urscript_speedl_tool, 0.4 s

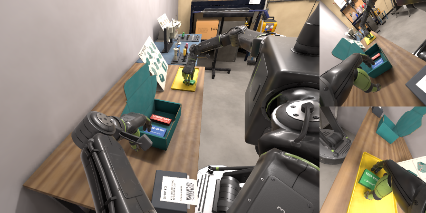R 194 572 980, 2 100 1, -51 1 -86, 70, tips 15 5 124, 23 89 126, 6 89 125, -10 40 66, -21 39 59. L -81 401 325, 6 99 16, -36 17 -92, 63, tips 14 -8 125, 24 -86 125, 6 -86 126, -10 -40 66, -21 -39 60. Base. Camera 592, -3 63 77, 100 5 0

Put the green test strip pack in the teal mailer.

speedl(in_tool([0.000, 0.000, 0.000, 0.00, 0.00, 0.00]), a=5) # right
rq_move(106) # right
set_thumb([0.000, 0.022, 0.000]) # right
set_index([0.000, -0.016, 0.000]) # right
set_middle([0.000, -0.022, 0.000]) # right
set_ring([0.000, 0.000, 0.000]) # right
set_little([0.000, 0.000, 0.000]) # right
speedl(in_tool([0.000, 0.000, 0.000, 0.00, 0.00, 0.00]), a=5) # left
rq_move(87) # left
set_thumb([0.000, 0.000, 0.000]) # left
set_index([0.000, 0.000, 0.000]) # left
set_middle([0.000, 0.000, 0.000]) # left
set_ring([0.000, 0.000, 0.000]) # left
set_little([0.000, 0.000, 0.000]) # left
set_base([0.000, 0.000, 0.000])
